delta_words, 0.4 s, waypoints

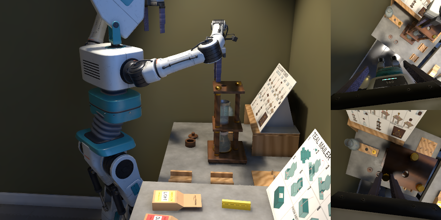R 248 443 1660, 0 100 0, 8 0 -100, 27. L -64 205 1772, 0 100 0, 61 0 -79, 128. Base. Camera 1555, -1 34 94, 100 3 0

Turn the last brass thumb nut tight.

R down 1 cw 23 close 11 L right 0 B500500500
